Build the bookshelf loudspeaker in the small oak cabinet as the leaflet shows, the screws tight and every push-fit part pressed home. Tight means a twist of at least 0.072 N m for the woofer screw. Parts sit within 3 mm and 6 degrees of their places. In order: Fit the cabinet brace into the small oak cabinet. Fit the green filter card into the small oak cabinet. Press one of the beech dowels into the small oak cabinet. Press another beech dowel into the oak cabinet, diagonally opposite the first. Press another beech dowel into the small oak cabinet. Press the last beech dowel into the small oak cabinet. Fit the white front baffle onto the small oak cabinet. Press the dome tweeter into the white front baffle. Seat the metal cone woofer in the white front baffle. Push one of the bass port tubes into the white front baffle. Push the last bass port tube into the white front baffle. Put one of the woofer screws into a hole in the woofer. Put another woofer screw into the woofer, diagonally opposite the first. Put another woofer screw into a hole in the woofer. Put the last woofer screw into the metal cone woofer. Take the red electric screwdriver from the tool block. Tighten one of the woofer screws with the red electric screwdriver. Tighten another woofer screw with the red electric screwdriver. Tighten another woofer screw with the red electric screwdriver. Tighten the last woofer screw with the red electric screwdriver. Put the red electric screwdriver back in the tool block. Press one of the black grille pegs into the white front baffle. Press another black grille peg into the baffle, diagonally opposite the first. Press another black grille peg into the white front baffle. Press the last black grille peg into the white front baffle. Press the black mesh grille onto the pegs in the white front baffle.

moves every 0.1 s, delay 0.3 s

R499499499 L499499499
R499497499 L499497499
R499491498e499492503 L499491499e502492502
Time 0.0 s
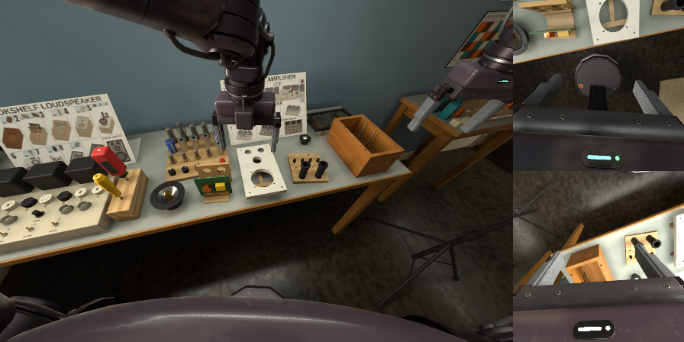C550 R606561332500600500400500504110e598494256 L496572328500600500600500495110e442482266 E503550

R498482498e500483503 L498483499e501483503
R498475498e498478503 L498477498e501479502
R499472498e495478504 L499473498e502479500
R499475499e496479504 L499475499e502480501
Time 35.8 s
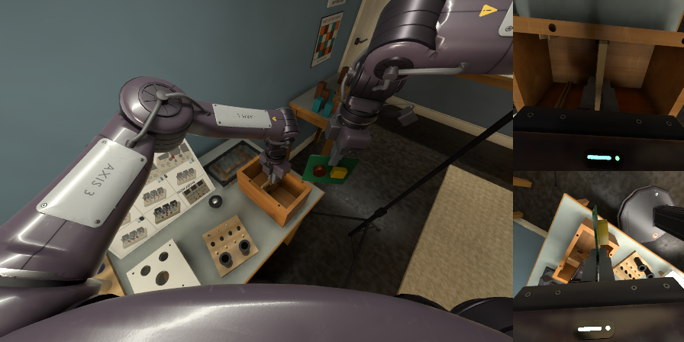C552 R551587325500600500487500401002e602504271 L516643348500600500570500429008e461541307 E500552

hold
L499499499
hold
hold
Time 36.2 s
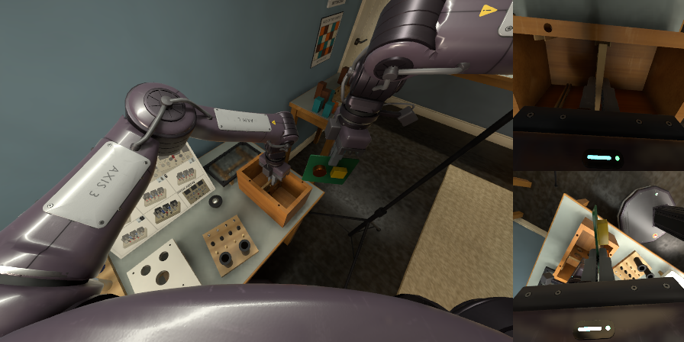C552 R551587325500600500487500401002e602504272 L516645348500600500570500429008e462542307 E500552

hold
hold
hold
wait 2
L499499498500500500514
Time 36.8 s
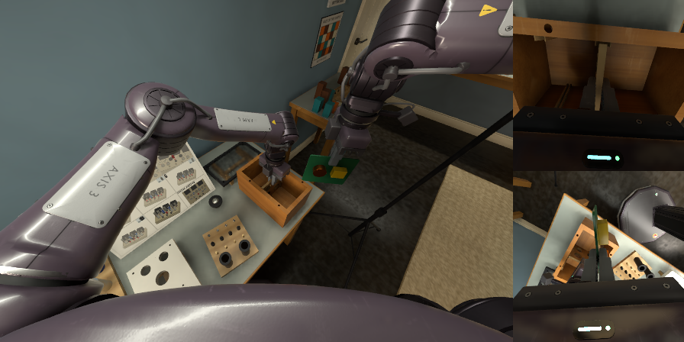C552 R551587325500600500487500401002e602504271 L517645348500600500570500429008e462542307 E500552

hold
hold
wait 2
L498496499
L498490499
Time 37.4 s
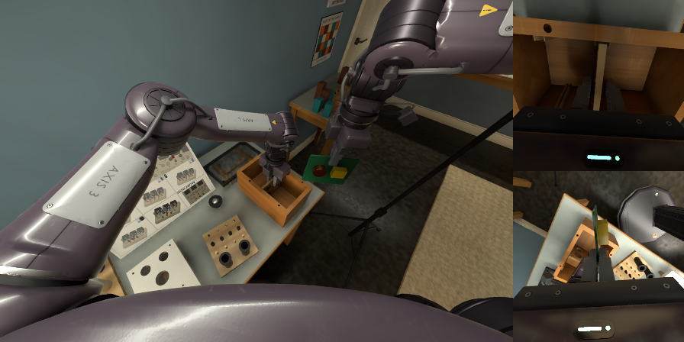C552 R551587325500600500487500401002e602504271 L517645348500600500570500429022e462542307 E500552

L498483498
L498476498
L491471496
L479469492
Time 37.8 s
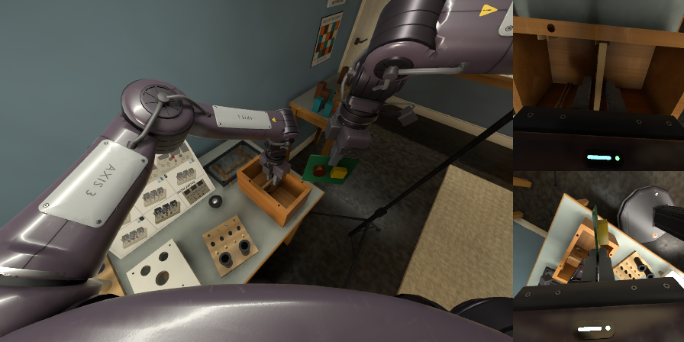C552 R551587325500600500487500401002e602504271 L516642348500600500570500429022e461541307 E500552

R494501502500497500500 L467472488
R486503508500493500500 L458478485e458479497
R476507516500488500500 L454483483e456481494
R467511523500483500500 L454484483e456485491
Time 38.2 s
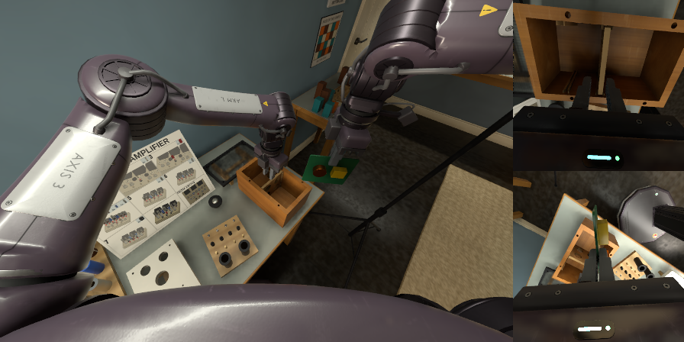C552 R551587325500600500487500401002e602504271 L510630346500600500570500429022e454533307 E500552

R461513527501479500500 L454484483e457487488
R459514529501477500500 L454483483e458487485
R458514530501477500500 L454483483
R458514530501477500500 L455483482
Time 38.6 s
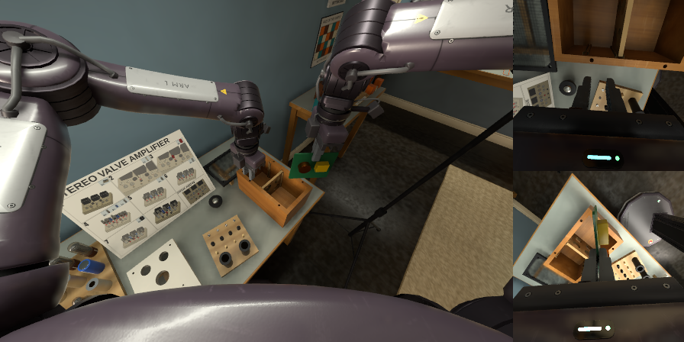C552 R540591333500600499509499400002e594503280 L492622339500600500570500429022e434524304 E500552

R458514530501477501500 L455483482
R458514530501476501500 L455483483e463493474
R462517528501478500500e450522519 L457484484e466494473
R467522524501481500500e456528518 L459485484e469498473
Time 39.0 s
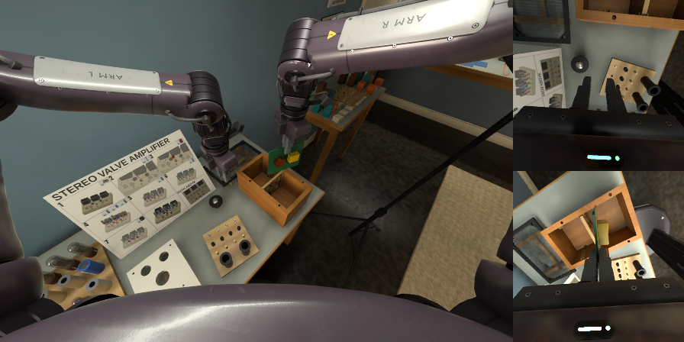C552 R520599349500600499547499411002e569506294 L469614331500600500570500429022e410519293 E500552

R478523516501487501500e470528515 L468488487e476500478
R491521508501493501500e486523511 L479491490
R500513502 L490494494
R503505499500500500500 L498497497
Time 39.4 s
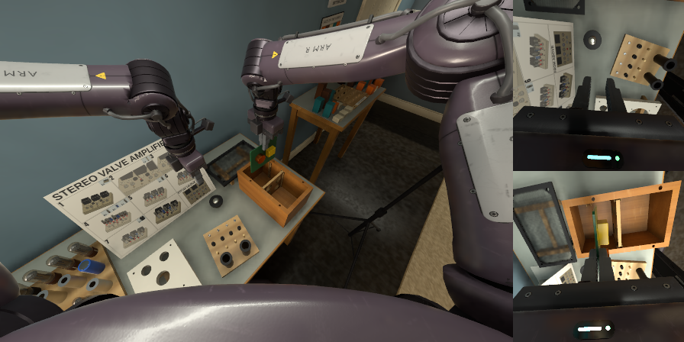C552 R506607359500600499568499427002e555514300 L454608325501600500570500429022e399517283 E500552

hold
R501499498
hold
hold
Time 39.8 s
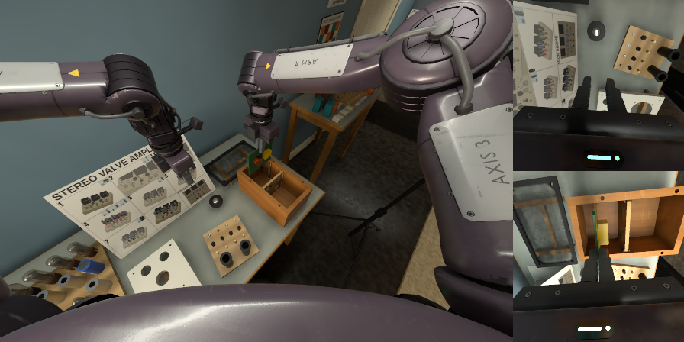C552 R505612360500600500571500429002e551519302 L449606324500600500570500429022e393517278 E500552

L502499499
L503499499
L503499499
hold
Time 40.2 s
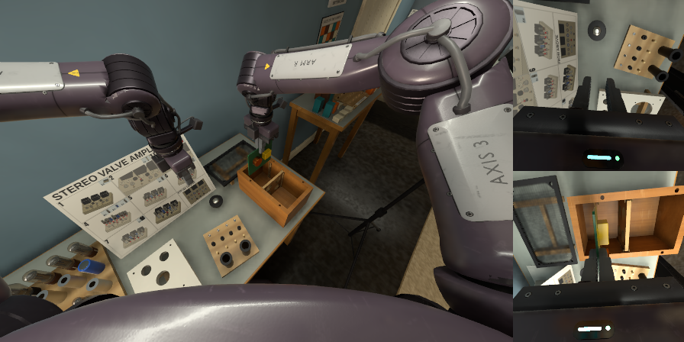C552 R505612360500600500571499429002e551519302 L449606324500600500570500429022e394517278 E500552

L501499499
hold
hold
R501501498
R502504498
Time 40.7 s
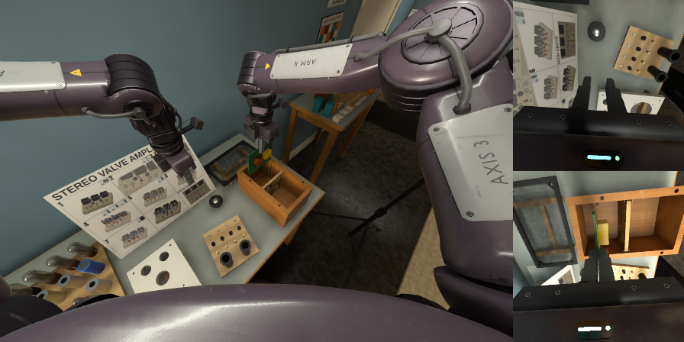C552 R505612360500600500571500429002e551519302 L449606324500600500570500429022e394517278 E500552

R502505499
R502505499
R501504499
R501504498
R501504498
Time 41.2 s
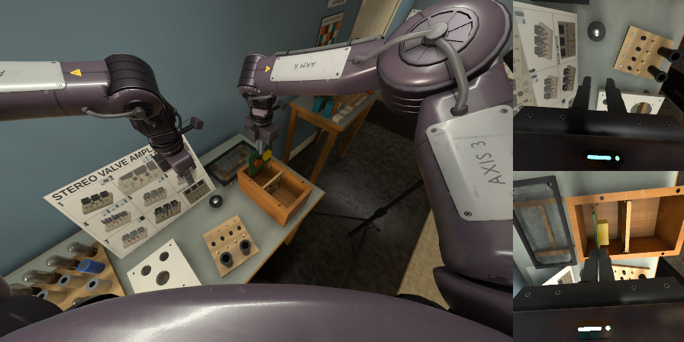C552 R505614360500600500571499429002e551520303 L449606324500600500570500429022e394517278 E500552

R501505498
R501505498
R501505498
R501502498500500501500
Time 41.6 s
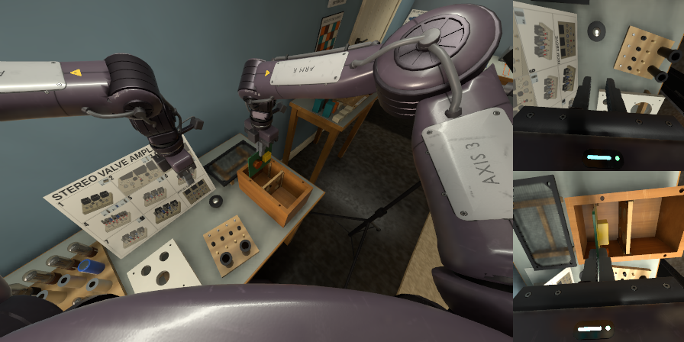C552 R505616360500600500571500429002e551521303 L449606324500600500570500429022e394517278 E500552

hold
hold
R500508498
R500518498
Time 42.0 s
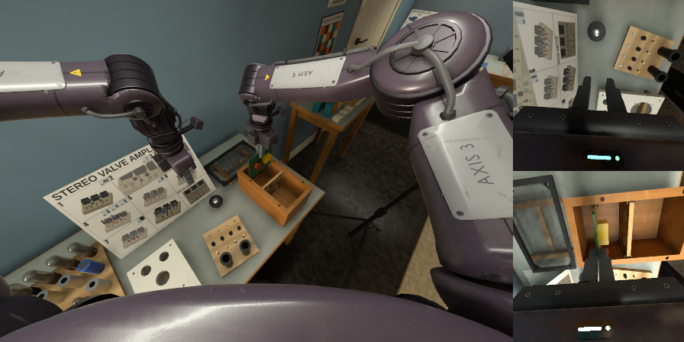C552 R505618360500600500571500429002e551523304 L449606324500600500570500429022e394517278 E500552

R500527498e499523508
R501533498e498528509
R500536498e496530508
R500534498e496532507
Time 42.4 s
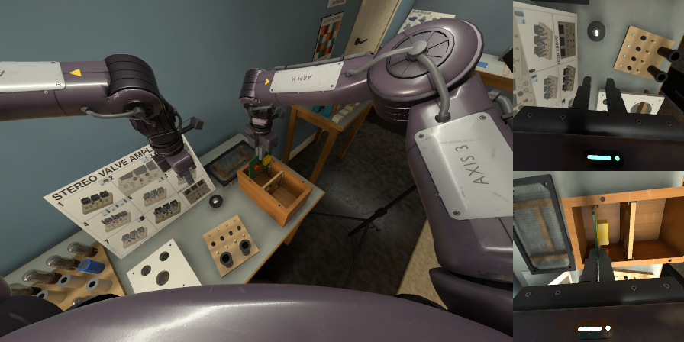C552 R505622360501600500571500429002e551525305 L449606324500600500570500429022e394517278 E500552

R500527498
R500522498
R500515498
R500509498
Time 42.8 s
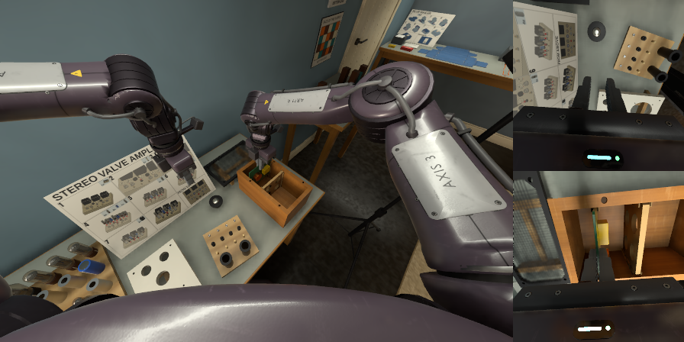C552 R505638360501600500571499429002e551537308 L449606324500600500570500429022e394517278 E500552

hold
R500502498
hold
hold
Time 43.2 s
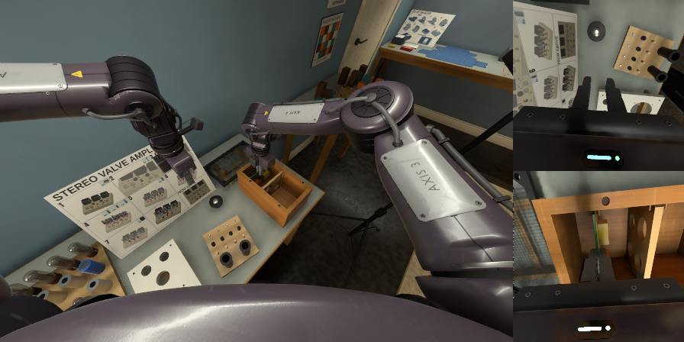C552 R505645360500600500571500429002e550543309 L449607324500600500570500429022e394517278 E500552

R501499499500500500500
hold
hold
hold
hold
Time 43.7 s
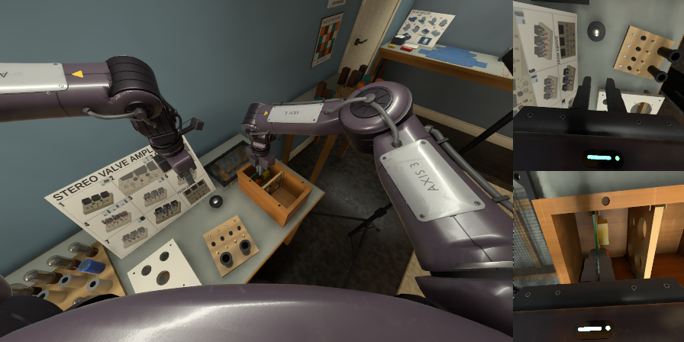C552 R505645360501600500571500429002e550542309 L449607324500600500570500429022e394517279 E500552

hold
hold
hold
R501499498500500500518
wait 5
R502498499
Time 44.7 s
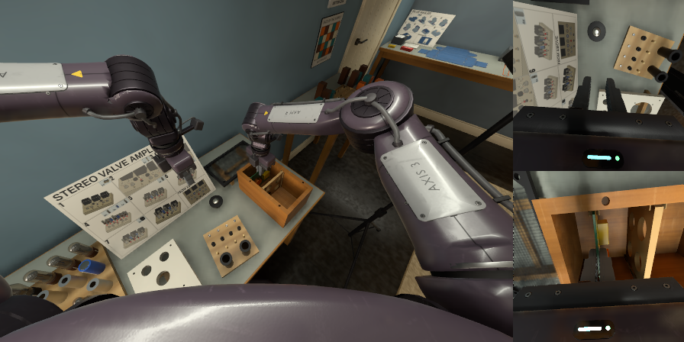C552 R505645360500600500571500429011e550542309 L449607324500600500570500429022e394517278 E500552

R501493499
R500487499500500501500
R501480498
R503474497
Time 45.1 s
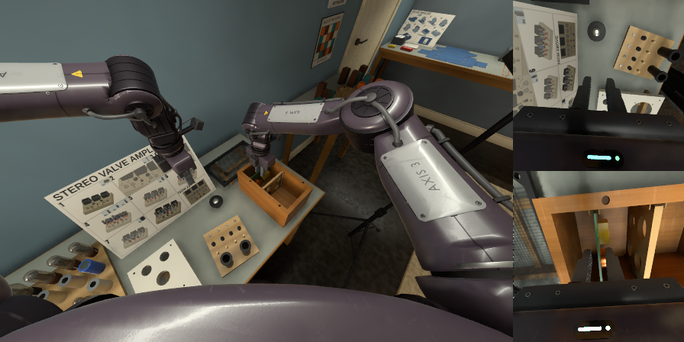C552 R505645360501600500571500429020e550542309 L449607324500600500570500429022e394517278 E500552

R511469491
R520468483
R529473477
R534478473
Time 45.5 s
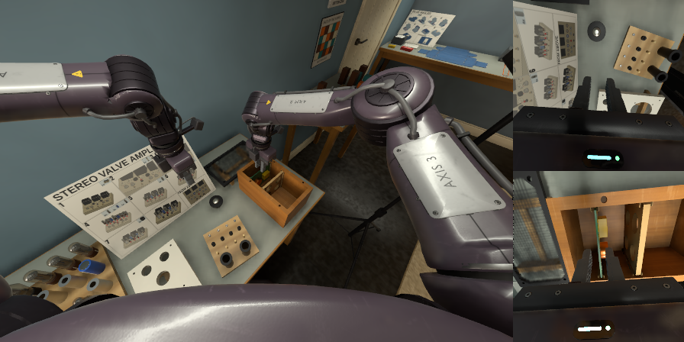C552 R506635360500600500571500429020e553537308 L449607324500600500570500429022e394517278 E500552

R536480471e539481487
R536480470
R536480471
R535480471
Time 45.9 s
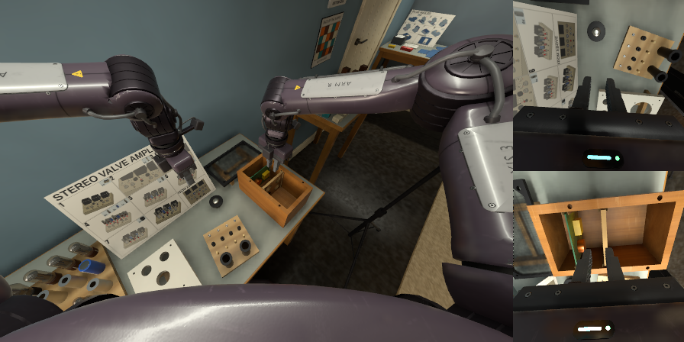C552 R518624350499600500571501429020e569528305 L449607324500600500570500429022e394517278 E500552

R535480471
R536480471
R534481473
R530484476
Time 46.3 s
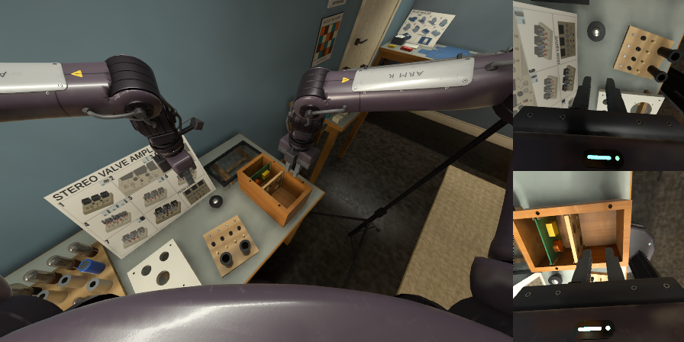C552 R533615337499600501571501429020e588520296 L449607324500600500570500429022e394517278 E500552

R522488481e517495482
R514492488
R506496494
hold
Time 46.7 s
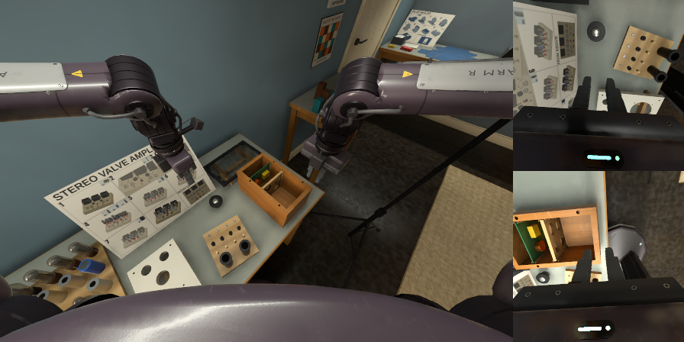C552 R547608327499600501571501429020e603518284 L449606324500600500570500429022e393517279 E500552

hold
R500499499
B498500500
B489498499
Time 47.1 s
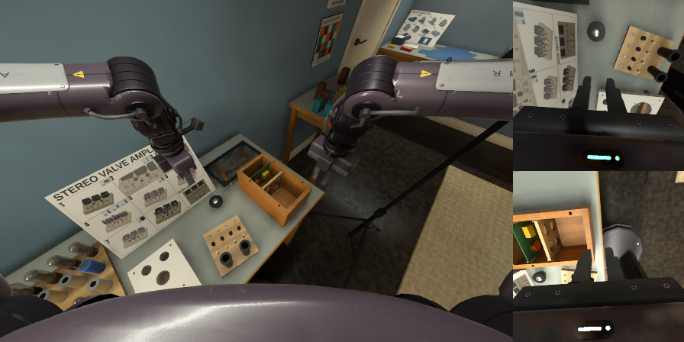C552 R549607325500600500571500429020e606517281 L449607324500600500570500429022e394518279 E500552

B474496498
B462495498
B460494498
B467495498
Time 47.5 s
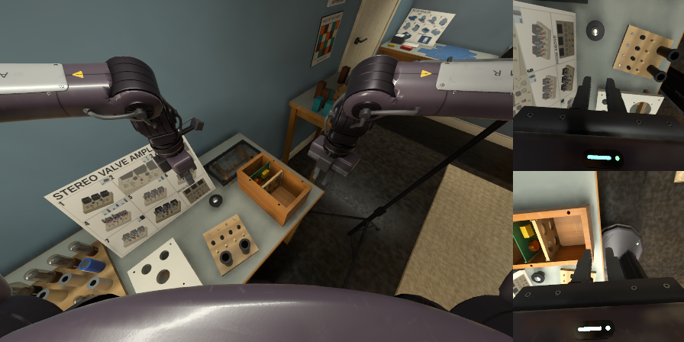C553 R549607323500600499571499429020e607517277 L449607323500600499570499429022e394517275 E500552

B482497499
hold
hold
hold
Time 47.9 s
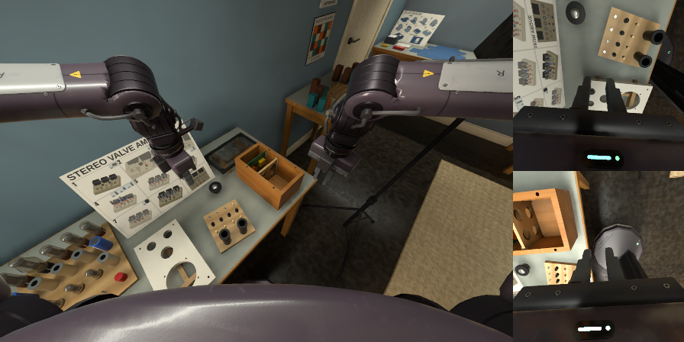C552 R549606326499600501571501429020e606517285 L449606325500600501570501429022e392518283 E500552

hold
hold
hold
hold
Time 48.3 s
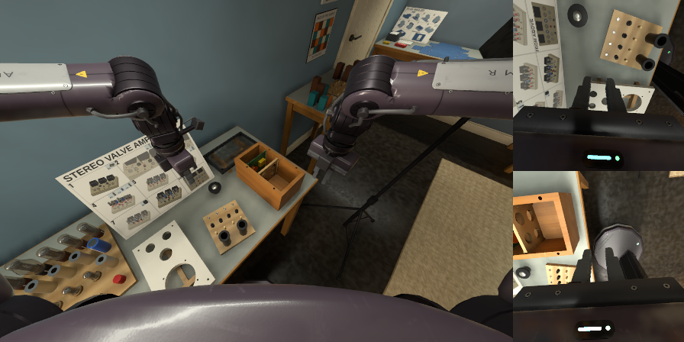C553 R549607324500600499571499429020e606517279 L449608324500600499570499429022e394517277 E500552

hold
hold
L502507497500501500500
L505513490500502500500
